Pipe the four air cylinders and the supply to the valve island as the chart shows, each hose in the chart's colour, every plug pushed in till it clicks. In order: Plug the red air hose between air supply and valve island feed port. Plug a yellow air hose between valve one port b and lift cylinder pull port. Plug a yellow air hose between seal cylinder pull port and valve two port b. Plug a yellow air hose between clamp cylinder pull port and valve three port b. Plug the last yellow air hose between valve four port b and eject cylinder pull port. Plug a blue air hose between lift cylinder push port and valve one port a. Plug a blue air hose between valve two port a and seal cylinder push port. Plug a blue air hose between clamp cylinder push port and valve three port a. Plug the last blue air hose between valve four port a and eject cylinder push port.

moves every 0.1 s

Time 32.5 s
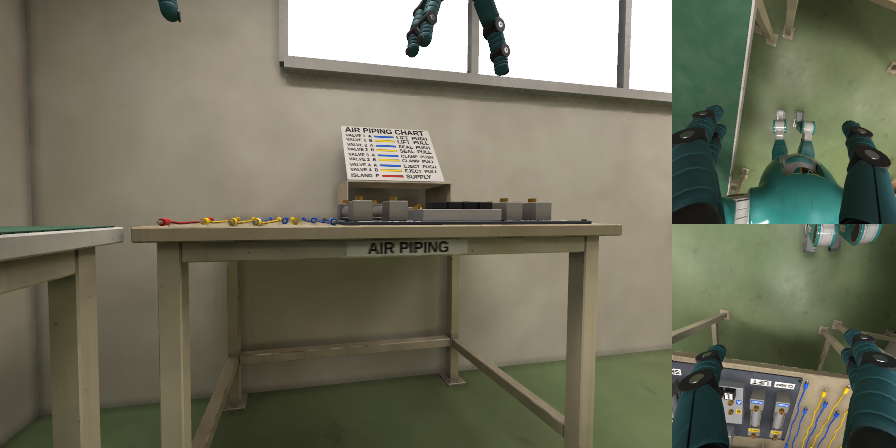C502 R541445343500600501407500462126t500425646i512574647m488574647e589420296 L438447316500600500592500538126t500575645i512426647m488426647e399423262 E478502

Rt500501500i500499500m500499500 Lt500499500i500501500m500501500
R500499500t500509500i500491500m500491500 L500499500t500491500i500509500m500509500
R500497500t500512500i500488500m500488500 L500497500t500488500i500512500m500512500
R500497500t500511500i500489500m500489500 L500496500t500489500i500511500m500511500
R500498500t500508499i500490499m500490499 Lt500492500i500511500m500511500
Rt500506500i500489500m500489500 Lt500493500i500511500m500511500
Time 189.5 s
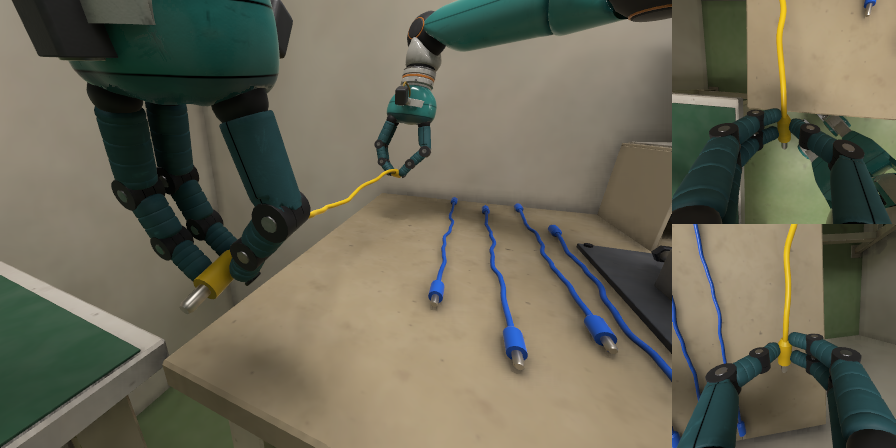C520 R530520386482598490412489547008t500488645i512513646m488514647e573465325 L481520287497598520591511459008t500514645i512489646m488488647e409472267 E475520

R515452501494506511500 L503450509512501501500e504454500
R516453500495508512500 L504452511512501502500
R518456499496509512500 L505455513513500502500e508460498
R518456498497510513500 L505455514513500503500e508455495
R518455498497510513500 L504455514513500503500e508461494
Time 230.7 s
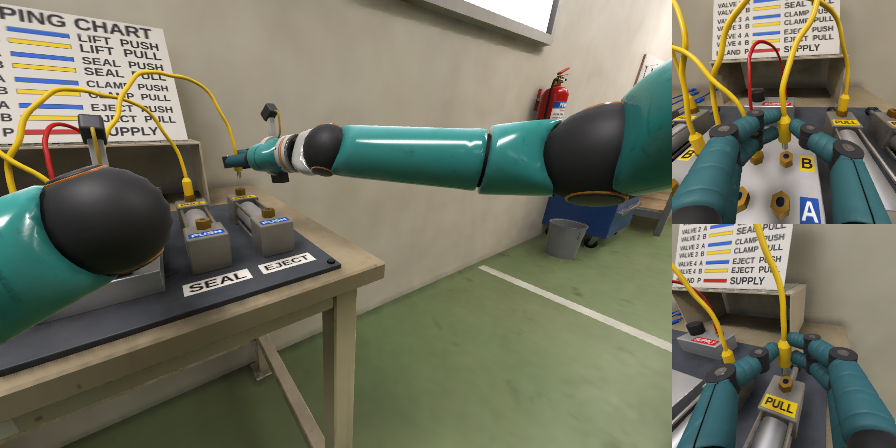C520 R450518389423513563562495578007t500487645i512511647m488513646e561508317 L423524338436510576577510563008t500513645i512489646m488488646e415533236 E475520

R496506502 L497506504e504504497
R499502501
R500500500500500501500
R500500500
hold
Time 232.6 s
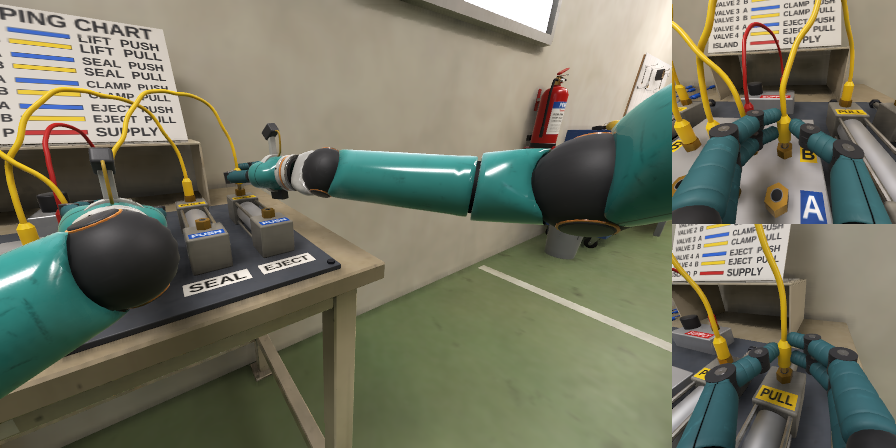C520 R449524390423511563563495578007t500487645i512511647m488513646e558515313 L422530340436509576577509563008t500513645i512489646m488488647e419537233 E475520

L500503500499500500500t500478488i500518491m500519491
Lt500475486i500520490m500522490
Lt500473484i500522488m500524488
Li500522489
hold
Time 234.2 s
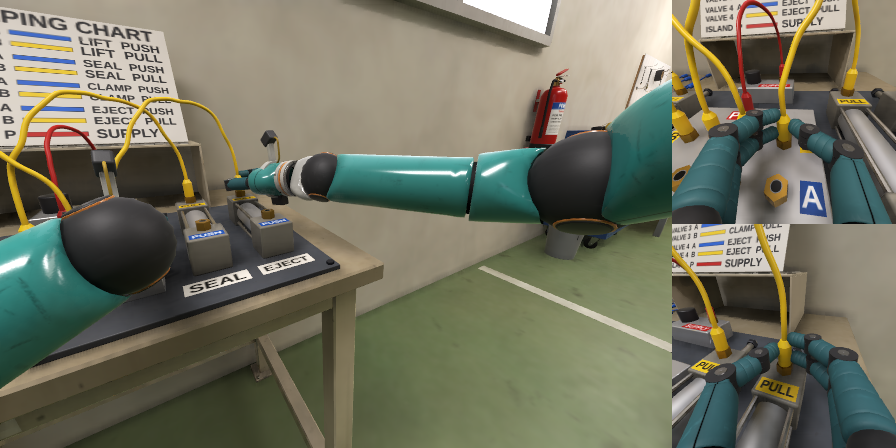C520 R449527390423514563563495578008t500488644i512511647m488513646e557514314 L422533340437519575577509563008t500513644i512489646m488487647e421538234 E475520

R500506501 L499506501
R500499500 L500499501e498497503
R500498500 L500497501e498497503
L500498500e499497502
hold
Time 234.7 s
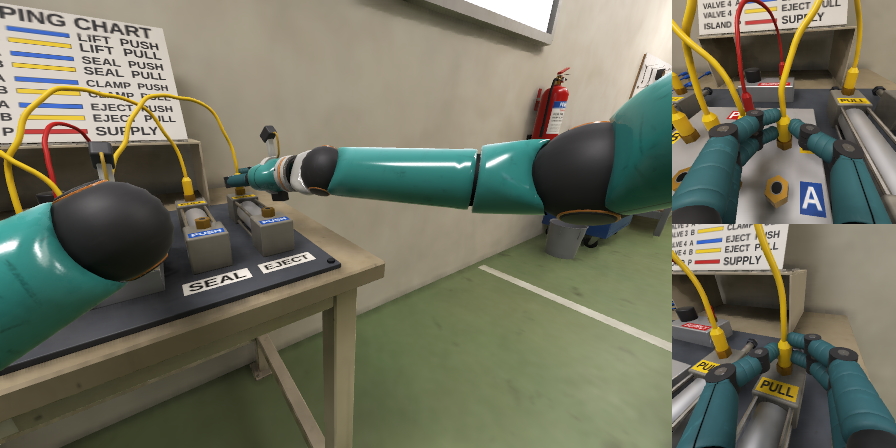C520 R450527390424516563563495578007t500487645i512511646m488513646e558512315 L422532339437522575578510562007t500513644i512489646m488488647e421537234 E475520

Lt500478489i500518492m500520491
Rt500528484i500477488 Lt500480491i500516493m500518492
Rt500521489i500484492m500483492 Lt500486494i500511495m500512494
Rt500505497i500498497m500496497 L500499500t500498499i500500499m500501498
Rt500493501i500508500m500505500 Lt500507501i500492501m500494500
Rt500491501i500509500m500506500 Lt500508501i500491501m500493500
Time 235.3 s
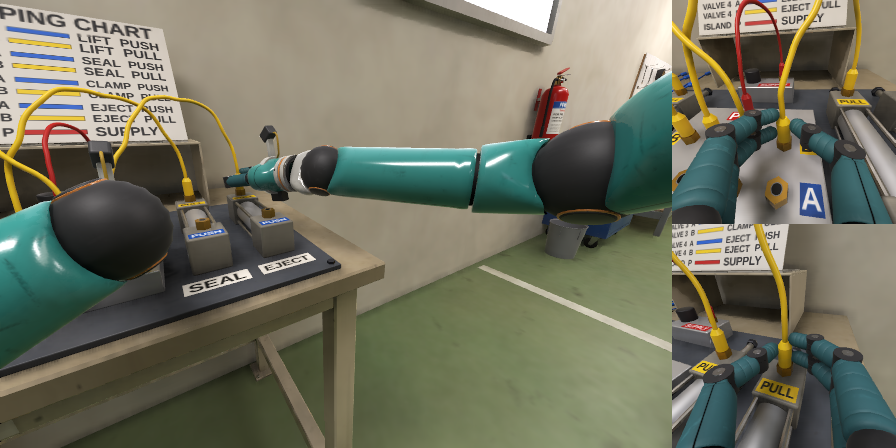C520 R449526390424516563563495578014t500484645i512514646m488516646e558512314 L422532339437522575578510562015t500516645i512485646m488484646e421537234 E475520

Rt500491501i500509501m500506500 Lt500508501i500491501m500493500
Rt500495501i500504501 Lt500504500i500496500m500496500
Rt500499500m500501500 Lt500501500i500499500m500499500
Rt500501500
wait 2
R501502500 L500502500
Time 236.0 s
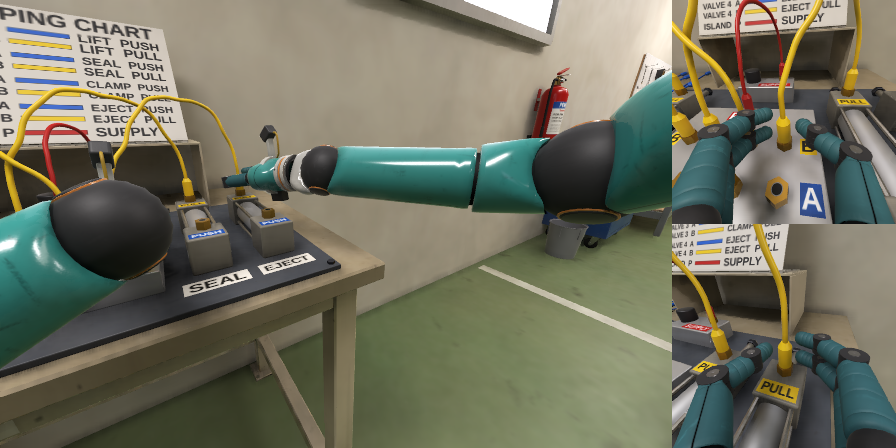C520 R450526390424517563563495578024t500479646i512520647m488520646e558512315 L422532339437522575578510562025t500521645i512480647m488480647e421537234 E475520

R501501499 L501501499
R505499496 L504499495
R511496492 L508496490
R516492488 L512492484
R520486486 L516487480
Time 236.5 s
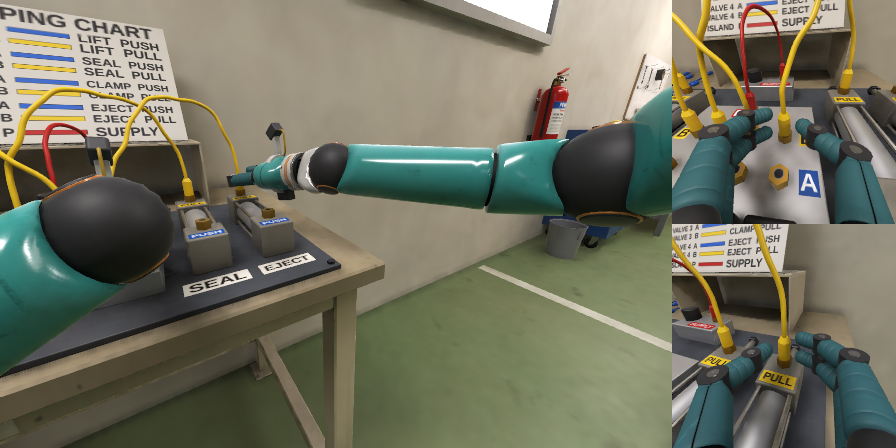C520 R453526387424517563563495578024t500479646i512520647m488520646e564512314 L425531336437522575578510562025t500521645i512480647m488480647e422538232 E475520

R522478484 L518479478e504503499
R523471482500499500500 L517471477e502500503
R520466484502497497500 L509465479498503502500e496496504
R516464486504495494500 L500461483495506503500e488492504
R510465489505492492500 L489460487493510505500e477487504
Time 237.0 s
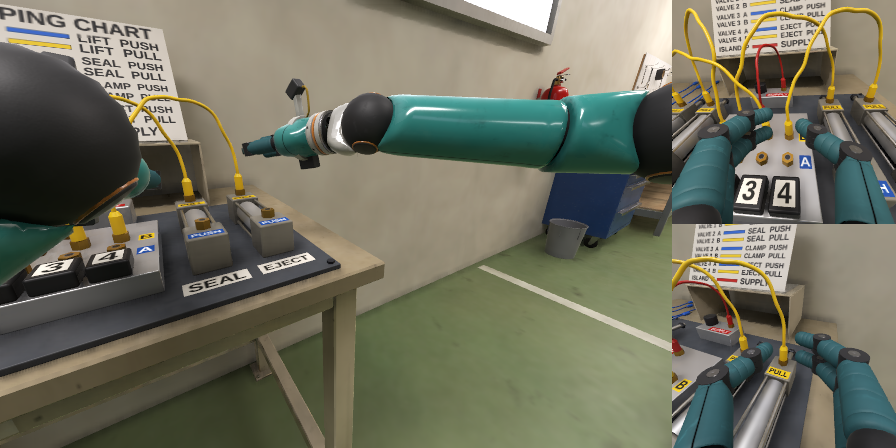C520 R464511379423517561561492579024t500479646i512520647m488520646e580500316 L432517325440523576580513559025t500521645i512480647m488480647e420537232 E475520

R506466492506489489500 L482460490492513507500e469483503
R505466493506489488500 L478460492491514508500e465479503
R505464493506489488500 L478459492490514507500e466474504
R505465493507489488500e506435500 L478458491490514507500e467471505
R506465494507489488500e503439496 L479460491491514507500e468470504
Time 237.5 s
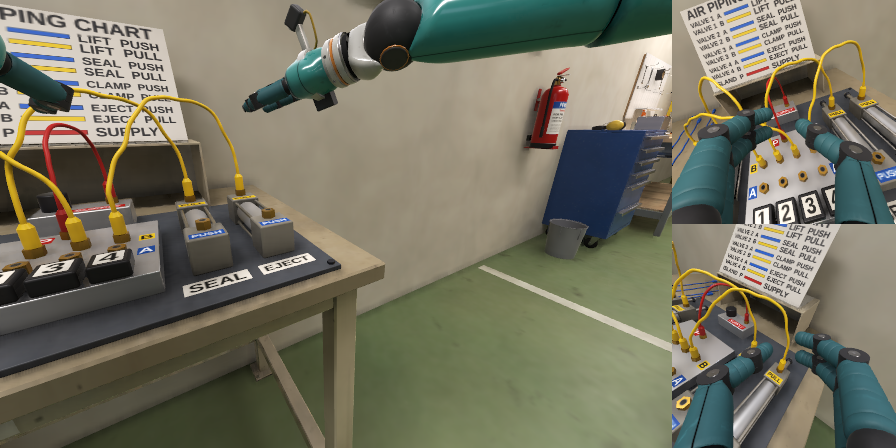C520 R467492374417527549542472586024t500479646i512520647m488520646e586467320 L422495320456530585588531535025t500521645i512480647m488480647e403525234 E475520

R505470495506490489500e501447494 L481465493492513506500e473472503
R505470496505492491500e499453492 L483467494493511505500e477473503
R504473496505493491500e499465492 L484470494493510505500e480473502
R504471496506492490500e500479494 L483468494492511506500e489485502
R504470494506491490500 L482465493492512506500e480468502
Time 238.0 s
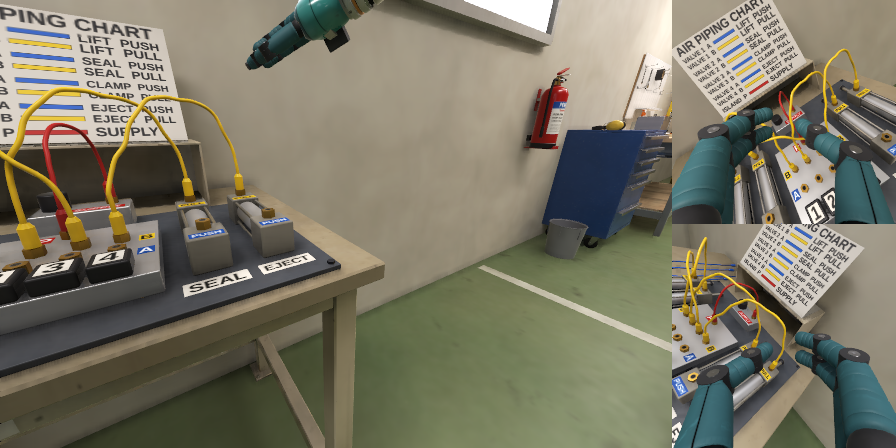C520 R471474371416539539519455587024t500479646i512520647m488520646e587447317 L411475316473539588589546507025t500521645i512480647m488480647e392512236 E475520

R503474494505491492500 L486470494493511505500
R502482494503493493500 L488478495495508504500
R501487497 L494487498497505502500
hold
L500500500
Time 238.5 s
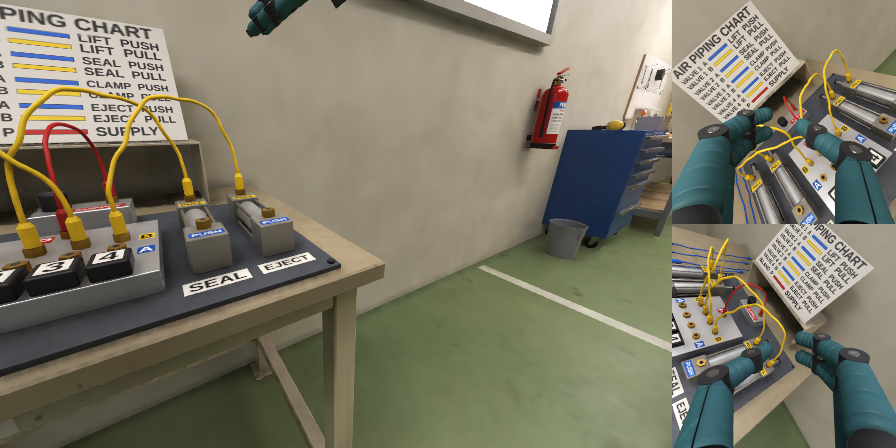C520 R472465369417545533506449586024t500479646i512520647m488520646e587445316 L407465314482545587586551491025t500521645i512480647m488480647e385500236 E475520

hold
hold
hold
L500501501
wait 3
B501501502
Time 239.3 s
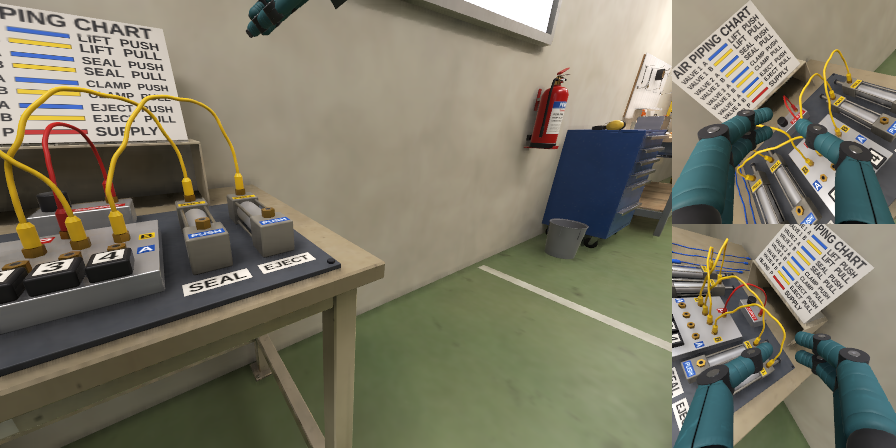C520 R472465369417545533506449586024t500479646i512520647m488520646e587445316 L407465314482545587586551491025t500521645i512480647m488480647e385500236 E475520

B505504509
B511509519
B517515530
B523520539
B527524548
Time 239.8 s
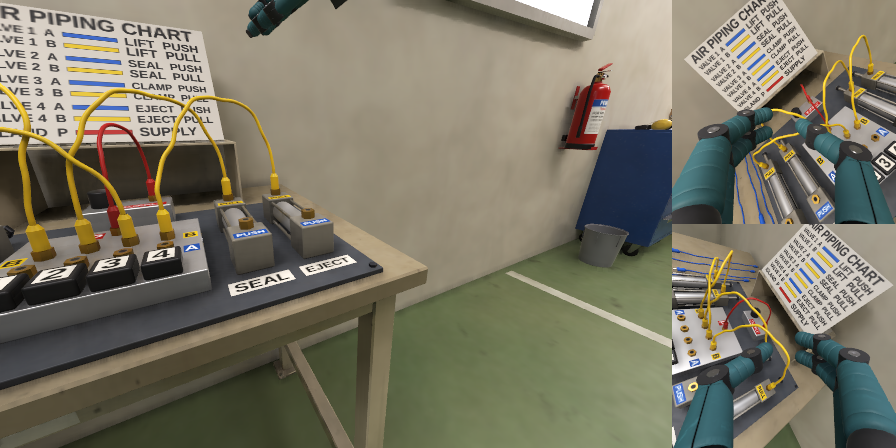C520 R472465369417545533506449586024t500479646i512520647m488520646e583445318 L407465314482545587586551491025t500521645i512480647m488480647e382500235 E475520

B531528556
B535532563
B538535569
B541537574
B542539577
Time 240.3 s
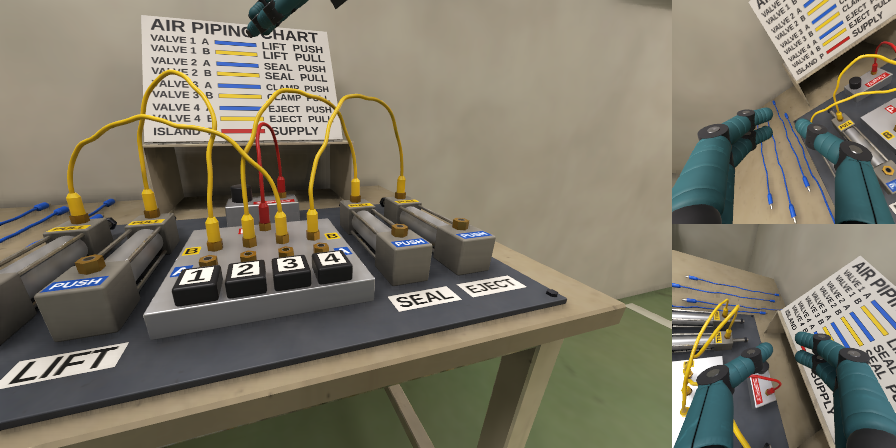C520 R472465369417545532506449586024t500479646i512520647m488520646e586445316 L407465314482545587586551491025t500521645i512480647m488480647e385500236 E475520

B543541579
L499500499 B543542580
B543541580
B542539577
B541537574
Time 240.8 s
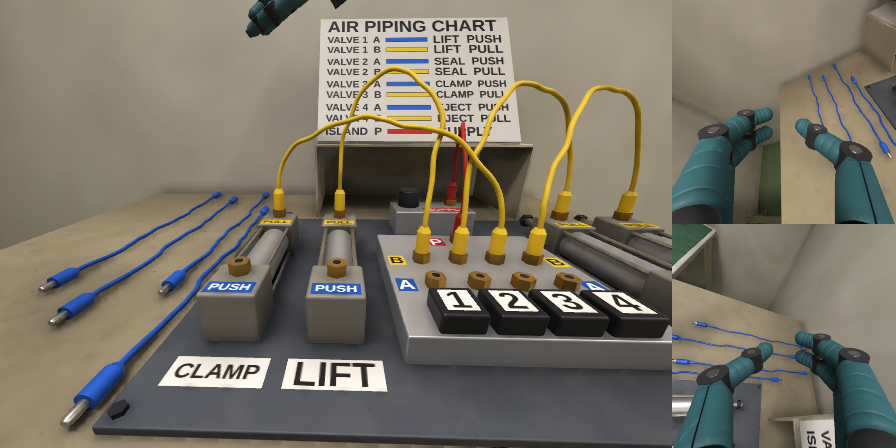C520 R471465369417545532506450586024t500479646i512520647m488520646e587445316 L407465314482545587586551491025t500521645i512480647m488480647e385500236 E475520

R501499499 B538535569
B535533564
B531529557
B528525550
B523520541
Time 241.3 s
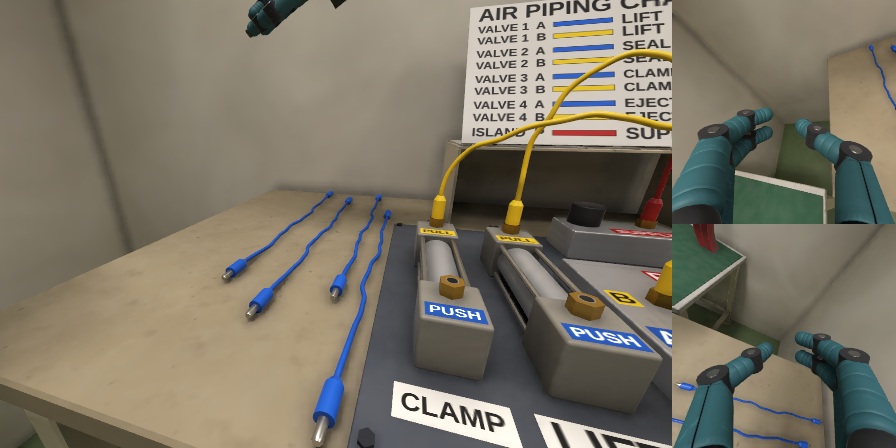C520 R471465369417545533506449586024t500479646i512520647m488520646e587445316 L407465314482545587586550491025t500521645i512480647m488480647e385500236 E475520

B518515532
B512510522
B507505511
hold
hold
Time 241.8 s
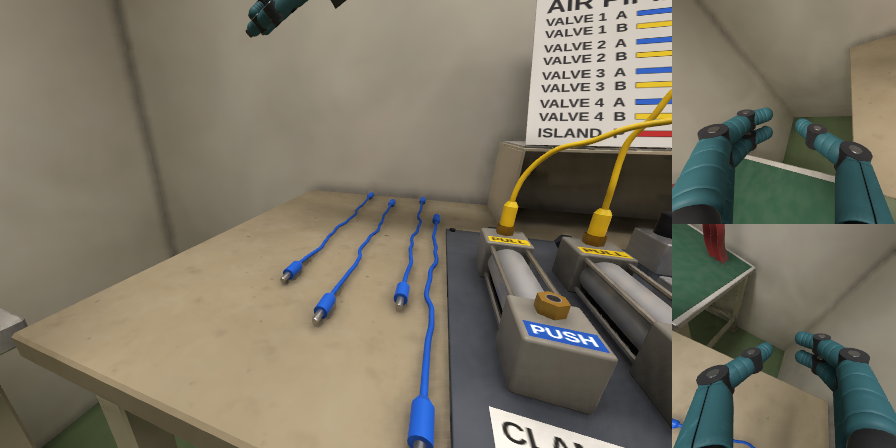C520 R471465369417545533506449586024t500479646i512520647m488520646e587445316 L407465314482545587586551491025t500521645i512480647m488480647e385501236 E475520

hold
hold
hold
hold
hold
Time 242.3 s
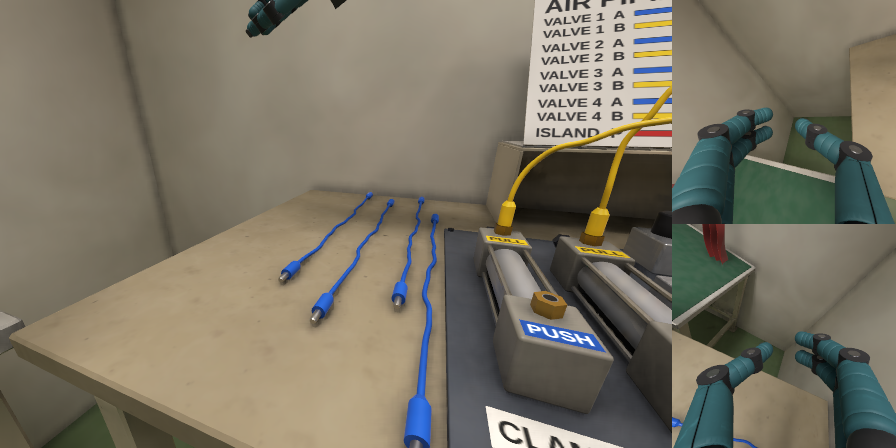C520 R472465369417545533506449586024t500479646i512520647m488520646e587445316 L407465314482545587586551491025t500521645i512480647m488480647e385500236 E475520

R505503501500499498500 L507503498498500500500e496494498
R510507502501497496500 L514507496496500499500e493487497
R519513505501494493500 L525512494493500498500e491479499
R526518506501492490500 L535518492491500498500e491472503
R531521507502490488500 L542522490489500497500e495468509
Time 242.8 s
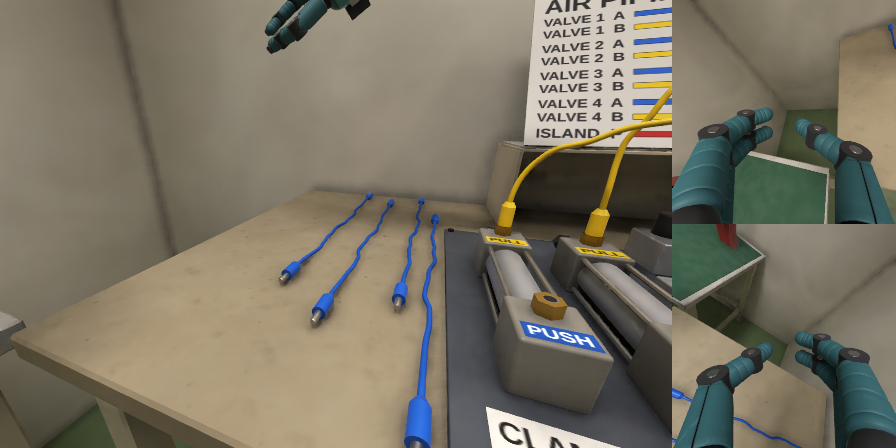C520 R479470370419553527495448585024t500479646i512520647m488520646e589447316 L417470311483553583587548487025t500521645i512480647m488480647e381492236 E475520

R533523507502489487500 L545524488487500496500e501467515
R534523508502489487500 L546524488487500497500e506467520
R534524508501489486500 L546524488487500497500e510468522
R534524507501489486500 L546525488486500496500e515469524
R533523507502489486500 L546524489486500496500e518469525
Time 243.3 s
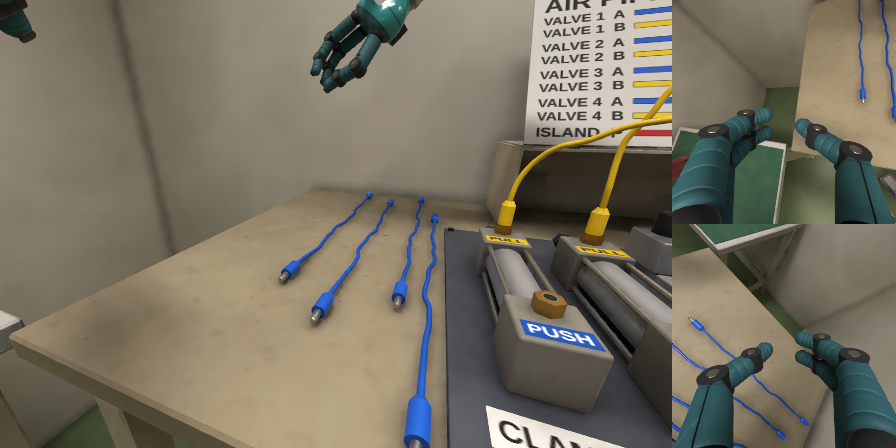C520 R498483374431571513465451580024t500479646i512520647m488520646e592450315 L441484304485572568589540478025t500521645i512480647m488480647e385475246 E475520

R533525508502489486500 L546525489486500496500e522471525
R533524508502489487500 L546524488487500496500e524472524
R533524507502489487500 L546524488487500496500e527471523
R533525507502489486500 L546525488487500497500e531475524
R533523507502489486500 L546524489487499497500e535489525
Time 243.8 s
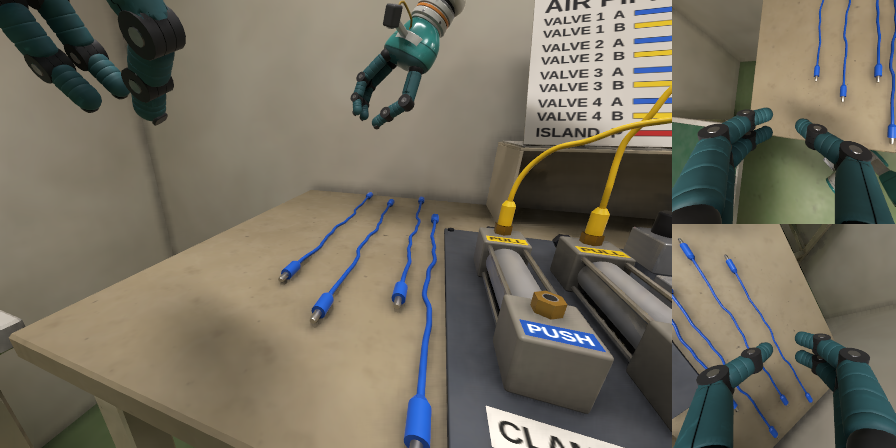C520 R516497377448586503438460568024t500479646i512520647m488520646e591452316 L466497298489587549591529471025t500521645i512480647m488480647e399459260 E475520

R533524507502489486500 L546525489487499496500e538503525
R533524507502489486500 L546524489487500496500e537499521
R533526507502489486500 L545525489487500497500e537501519
R533524507502489486500 L546524489487500497500e539509518
R533525506502489486500 L546526488487500496500e540518516
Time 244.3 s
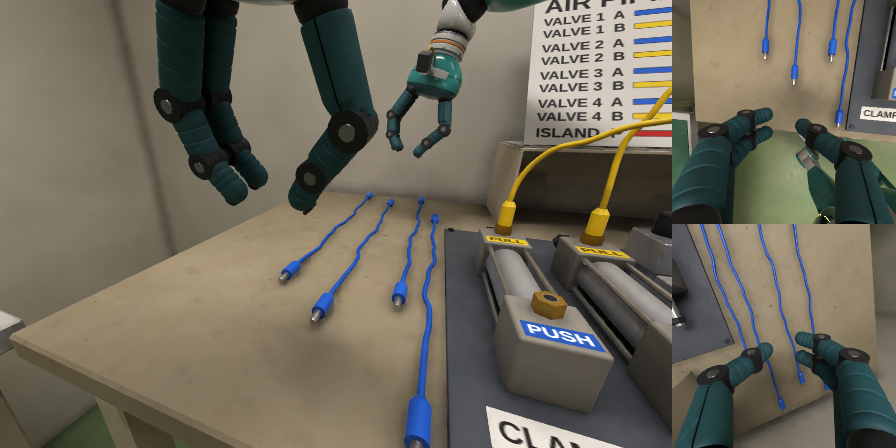C520 R535510381472596498417477551024t500479646i512520647m488520646e589455318 L491511291493596526593516466025t500521645i512480647m488480647e420461272 E475520

R532524506502490486500 L545525489487500496500e538519512
R531525507502490487500 L543526489488500497500
R526528507503491488500 L536528489489500498500
R521532506504493490500 L527531490489500499500
R513532506506496493500 L515532492490500500500
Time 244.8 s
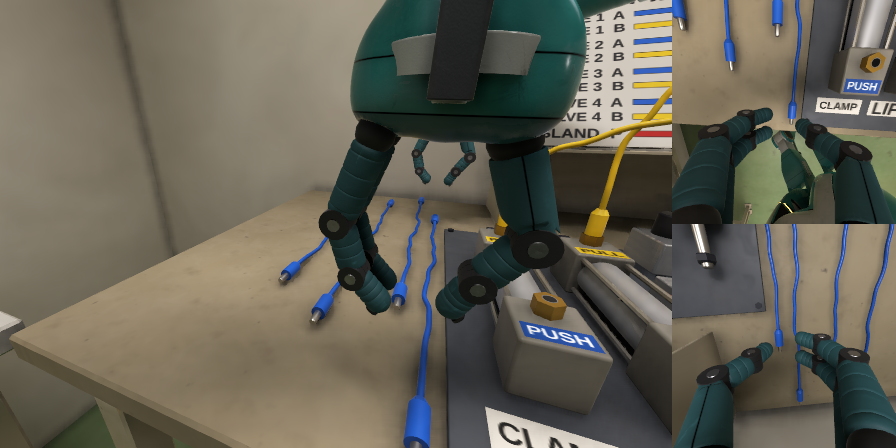C520 R550525384494600499407495536024t500479646i512520647m488520646e588459319 L511527284496600504593505465025t500521645i512480647m488480647e439472276 E475520

R507531505507499496500 L505531494493499501500
R502524504505500498500 L500524496495500501500
R501515503504500499500 L499516497497500501500
R500507501 L499508498
hold
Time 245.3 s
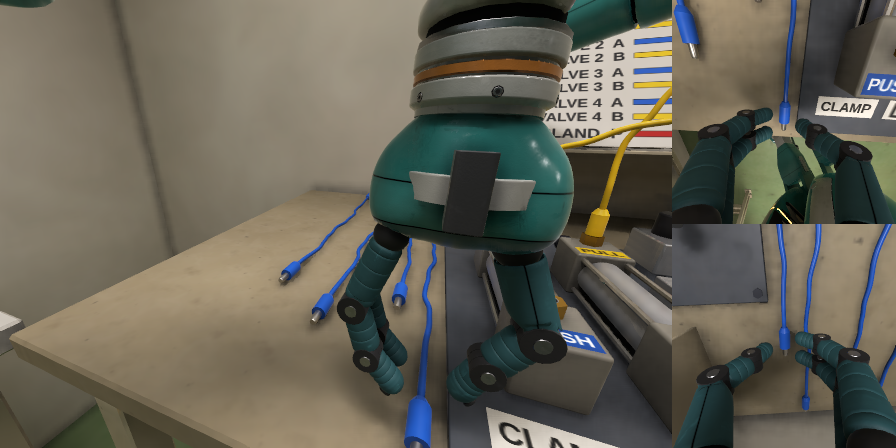C520 R553536386499600508406497534024t500479646i512520647m488520646e589462318 L512538282494600495594504465025t500521645i512480647m488480647e441479276 E475520

R500500500 L500500500
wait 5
L501499500
hold
hold
hold
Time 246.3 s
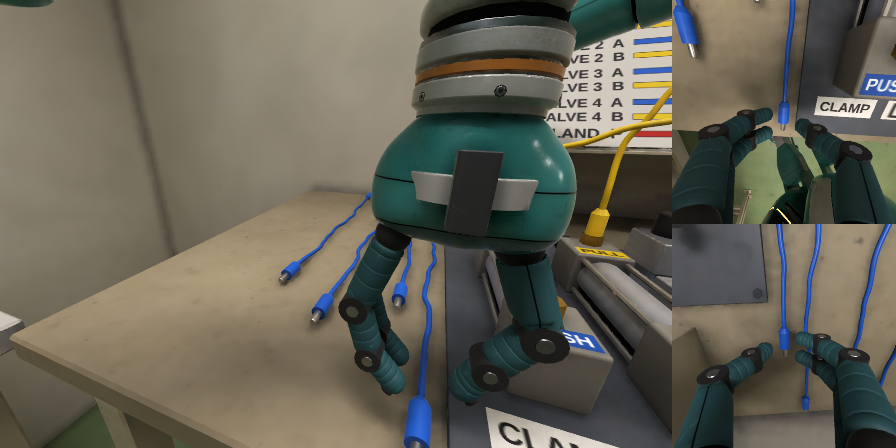C520 R552536386499600508406496534024t500479646i512520647m488520646e589462318 L513538282494600495594504465025t500521645i512480647m488480647e441479276 E475520

R499509501 L499505501498500495500
R498518502500501500500 L498510502496500490500
R498519501 L497512502495500488500
R499513501 L497512502496500489500
R501510500e497501502 L498512501497500493500
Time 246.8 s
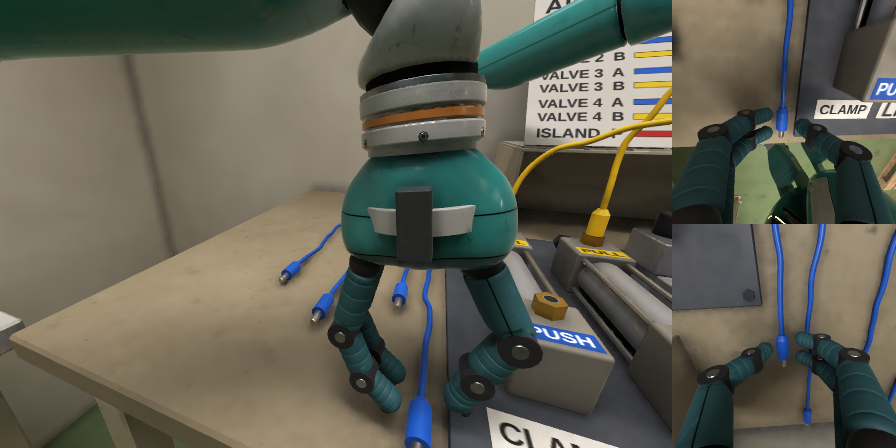C520 R552543387499600508406496535024t500479646i512520647m488520646e588466319 L512542283510599489593487465025t500521645i512480647m488480647e433487273 E475520

R500510500 L500511500
R499506500 L500508500
L500504500
L497502501
L494501503
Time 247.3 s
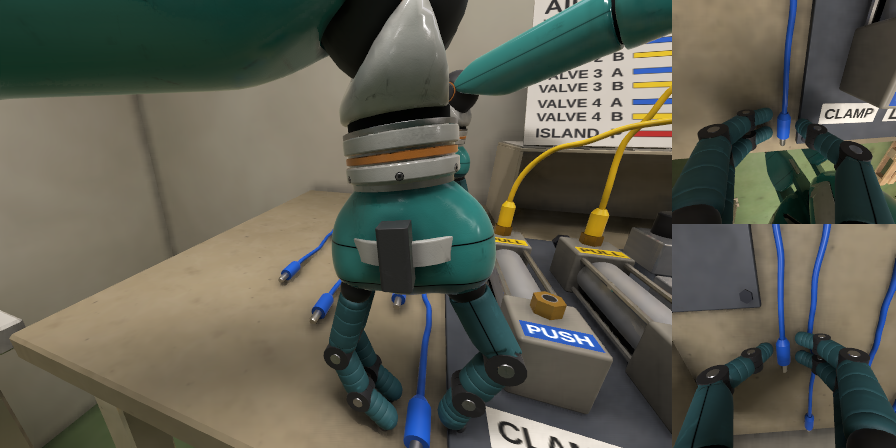C520 R552545387499600508406496535024t500479645i512520647m488520646e587466320 L512546283512598488593484465025t500521645i512480647m488480647e432489272 E475520

L493500503
L494500502
hold
L501500500500500501500
L503501500502500505500
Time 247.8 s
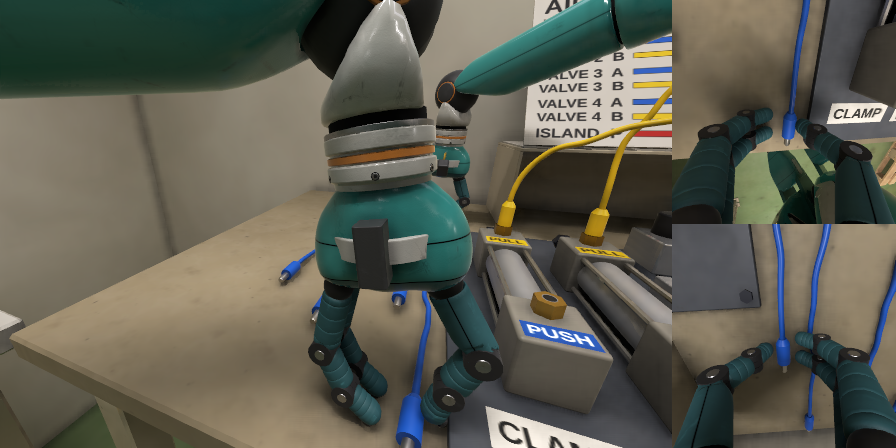C520 R552545387499600508406497535024t500479645i512520647m488520646e587466320 L510546283512599488593485466025t500521645i512480647m488480647e430489272 E475520

Rt500499501 L503503500504500509500
L502503499504500511500
L502504499504500511500
L501503500502500507500
L500502500501500503500
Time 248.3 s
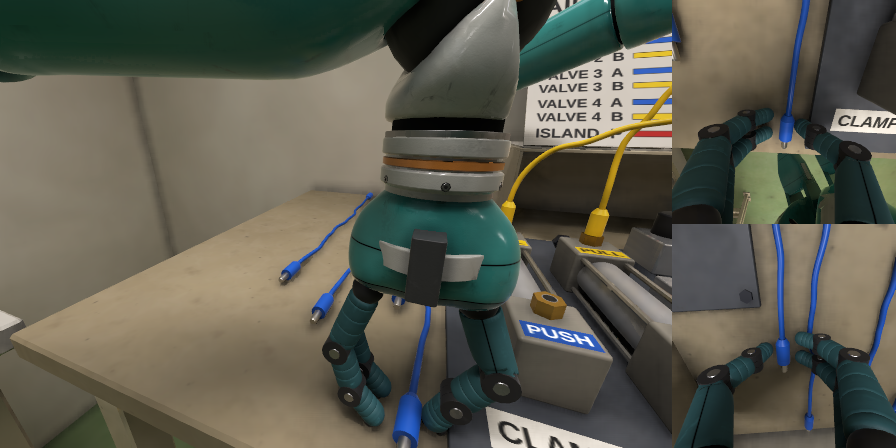C520 R552545387499600508406497535024t500479646i512520647m488520646e587466320 L510547283496600494594502465023t500520645i512481646m488480647e439485275 E475520

hold
Lt500501501
Rt500504500i500495500m500496500 Lt500497501i500503500m500504500
Rt500505500i500494500 Lt500496500i500504500m500505500
Rt500505500i500494500m500496500 Lt500495500i500505500m500505500
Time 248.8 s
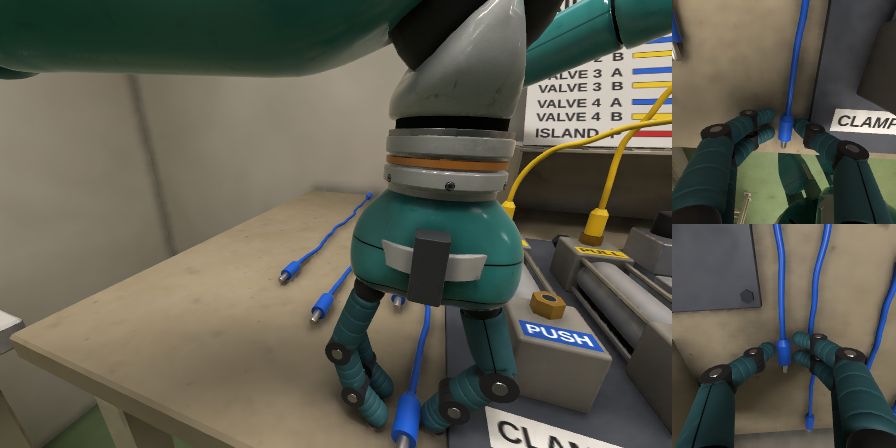C520 R552545387499600508406497535017t500482646i512516647m488517646e587466320 L510547283495600495594503465018t500518645i512483646m488483647e439485275 E475520

Rt500505500i500494500m500496500 Lt500495500i500505500m500505500
Rt500505500i500494500m500496500 Lt500495500i500505500m500505500
Rt500505500i500494500m500496500 Lt500498500i500505500m500502500
Rt500502499i500498499m500499500 Lt500501500i500505500m500500499
R500503500t500512494i500491495m500492496 Lt500494498i500503499m500505498
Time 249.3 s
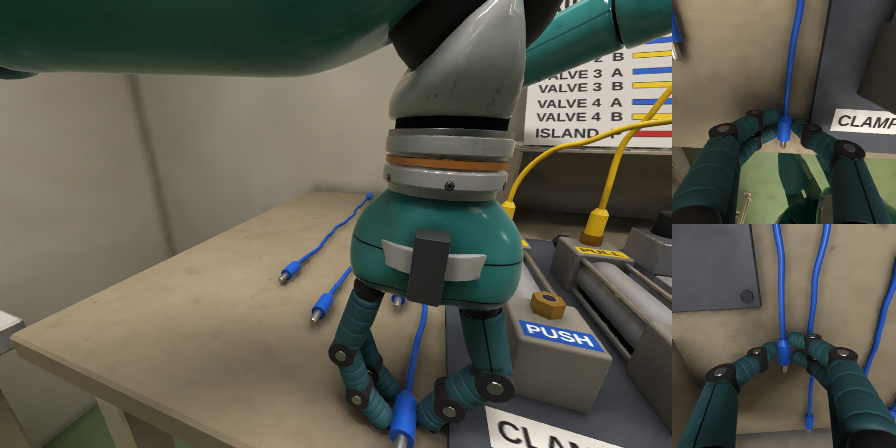C520 R552545387499600508406496535011t500485646i512512647m488514647e587466320 L510546283495600495594503465013t500517646i512489647m488486647e439485275 E475520

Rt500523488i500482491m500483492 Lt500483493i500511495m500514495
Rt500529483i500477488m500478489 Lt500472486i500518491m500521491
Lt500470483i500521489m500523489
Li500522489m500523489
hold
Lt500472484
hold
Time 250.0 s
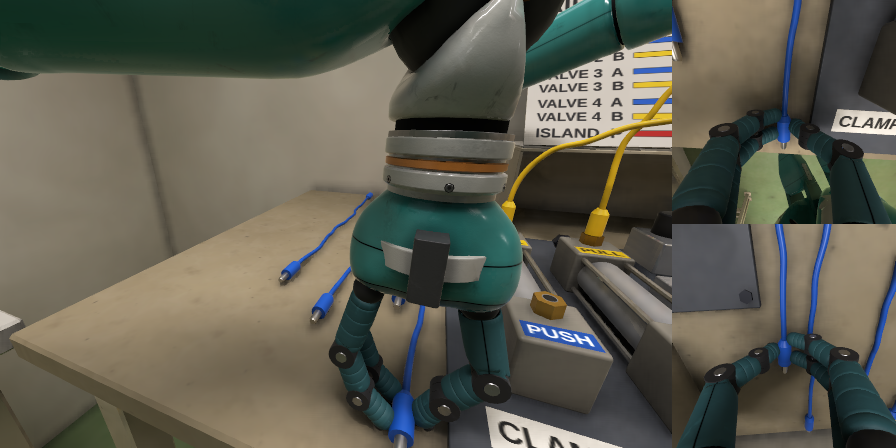C520 R552545387499600508406496535008t500487644i512511646m488513646e587466320 L510547283494600495594503465008t500513645i512489646m488487646e439485275 E475520

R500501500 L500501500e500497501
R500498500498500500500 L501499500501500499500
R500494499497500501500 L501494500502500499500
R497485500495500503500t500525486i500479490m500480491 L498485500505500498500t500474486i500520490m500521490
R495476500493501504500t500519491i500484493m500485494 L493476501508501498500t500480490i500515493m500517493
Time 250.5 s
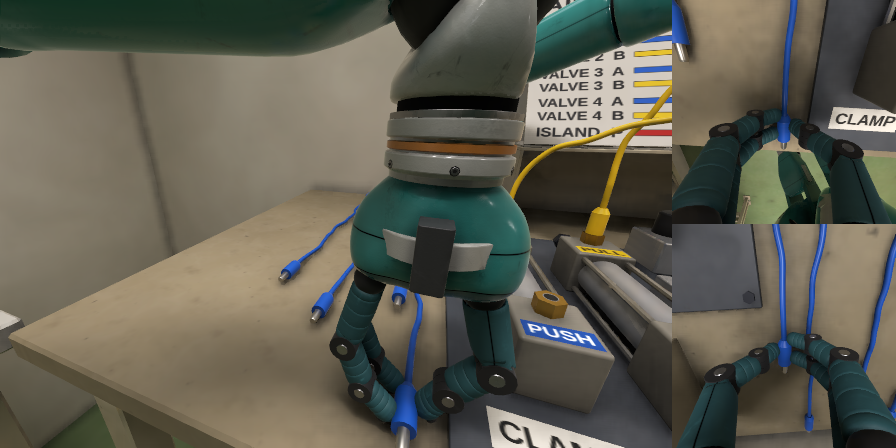C520 R552542387497600503407496535008t500487644i512511646m488513646e586465320 L510543283496600499594503465008t500513645i512489646m488487646e438482275 E475520

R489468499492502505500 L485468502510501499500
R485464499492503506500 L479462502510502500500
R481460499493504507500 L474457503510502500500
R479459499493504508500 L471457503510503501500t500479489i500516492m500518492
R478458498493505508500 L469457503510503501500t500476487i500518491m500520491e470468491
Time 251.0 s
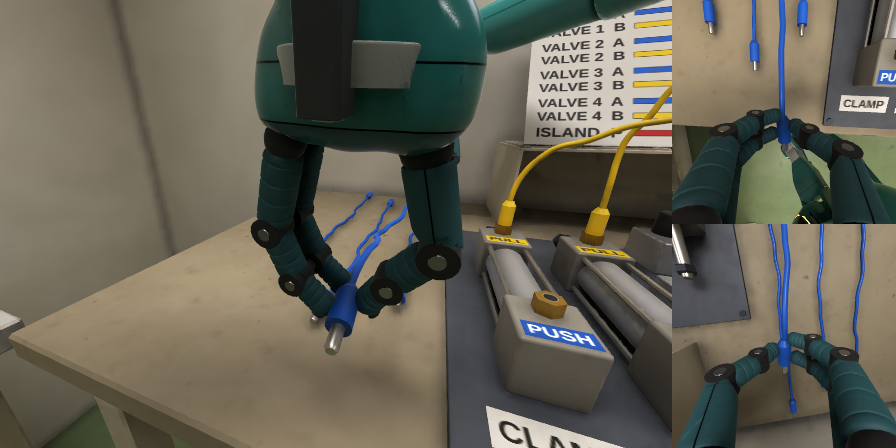C520 R543522386484598490410489542008t500487644i512511646m488513646e580461322 L498523285497598518592509463007t500513645i512489646m488487646e425469274 E475520

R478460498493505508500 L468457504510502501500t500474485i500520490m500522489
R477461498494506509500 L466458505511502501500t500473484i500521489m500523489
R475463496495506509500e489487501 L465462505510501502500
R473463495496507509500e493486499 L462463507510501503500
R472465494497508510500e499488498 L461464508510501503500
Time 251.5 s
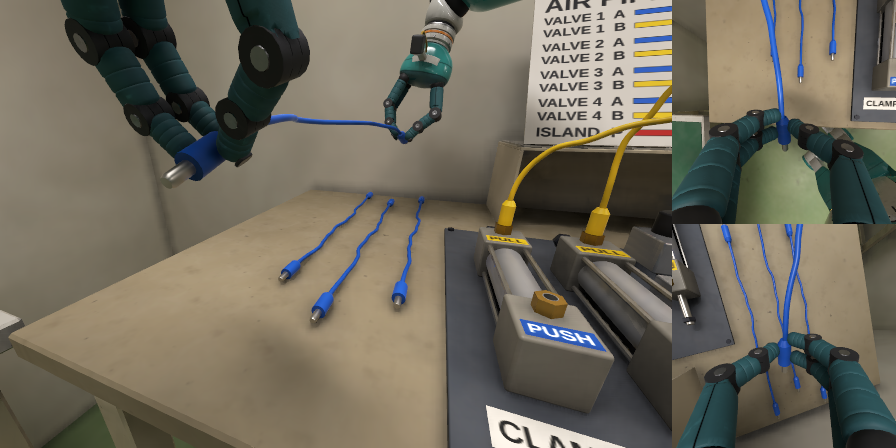C520 R531503384468594484416481551008t500487644i512511646m488513646e574455323 L482503288496594535591518462007t500512644i512489646m488487646e407455265 E475520

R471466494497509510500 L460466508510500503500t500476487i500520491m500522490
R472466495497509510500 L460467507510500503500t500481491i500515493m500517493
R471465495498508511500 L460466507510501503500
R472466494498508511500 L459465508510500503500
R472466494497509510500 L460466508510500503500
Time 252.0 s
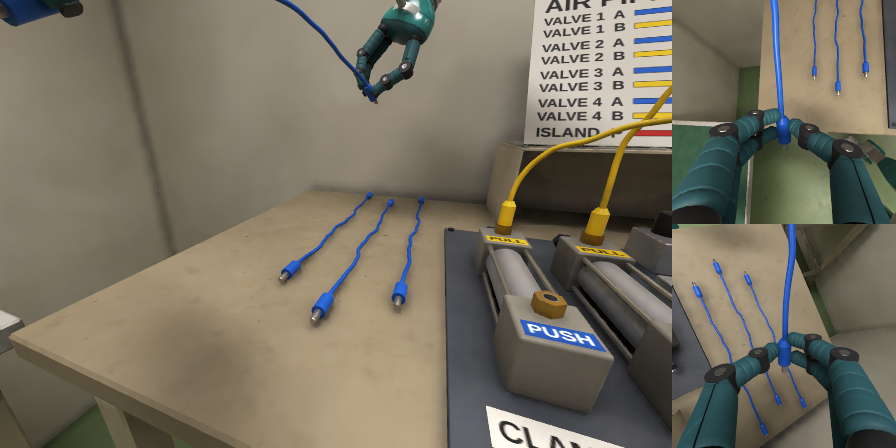C520 R515484381449585486430469565008t500487644i512511646m488513646e574450322 L460484293493585552589529465007t500512644i512489646m488487647e390447249 E475520

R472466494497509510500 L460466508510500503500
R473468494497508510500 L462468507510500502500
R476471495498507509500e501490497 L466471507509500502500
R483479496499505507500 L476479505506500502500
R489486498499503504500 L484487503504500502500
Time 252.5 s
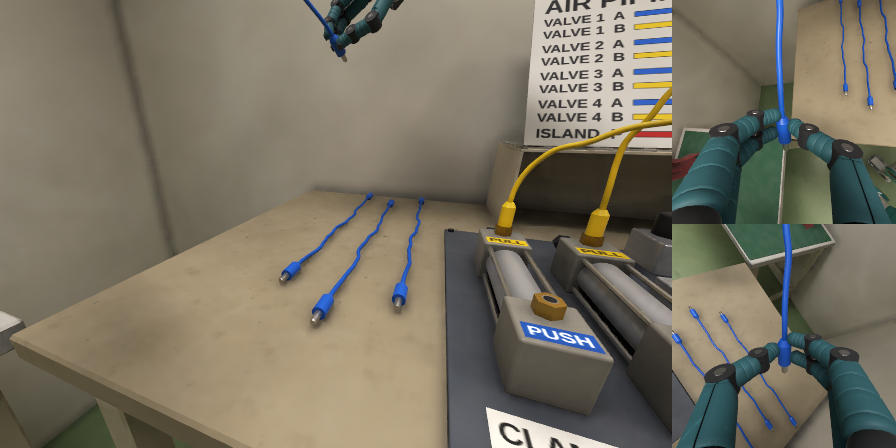C520 R500467378434574491447461575008t500487644i512511646m488513646e574446321 L440467297490575566588538471007t500512644i512489646m488487647e379445232 E475520

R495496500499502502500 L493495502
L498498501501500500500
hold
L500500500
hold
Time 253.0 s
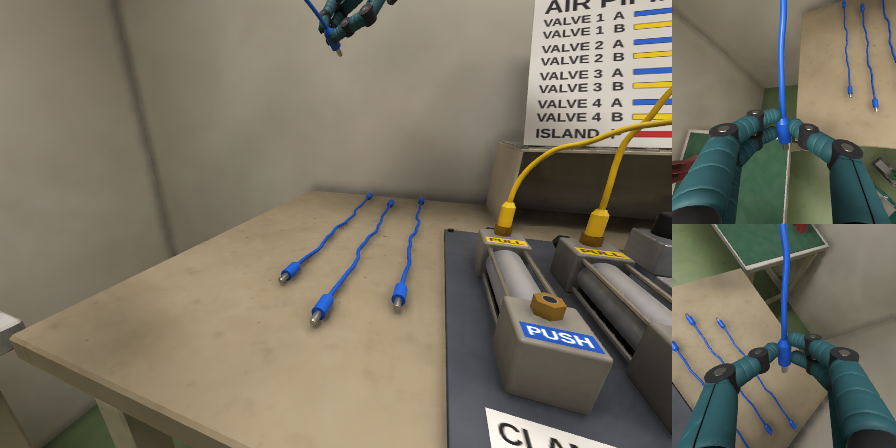C520 R498465378431572492450461577008t500487644i512511646m488513646e574446321 L438465298489573568587539472007t500512644i512489646m488487647e378445230 E475520

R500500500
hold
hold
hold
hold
